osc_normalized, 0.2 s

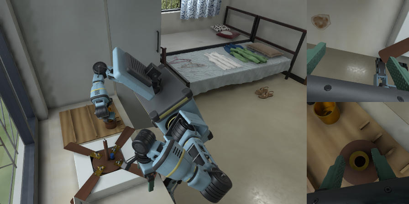R 328 -318 74, -30 -55 -78, -88 48 1, 48. L 334 399 305, -1 0 -100, 0 -100 0, 110. Base. Camera 530 932 1089, -33 -75 -58, -92 40 0

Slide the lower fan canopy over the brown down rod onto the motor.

[-0.003, 0.000, -0.028, -0.002, -0.007, -0.009, 0.12, 0.000, 0.000, 0.000, 0.000, 0.000, 0.000, -1.00, 0.000, 0.000, 0.000]
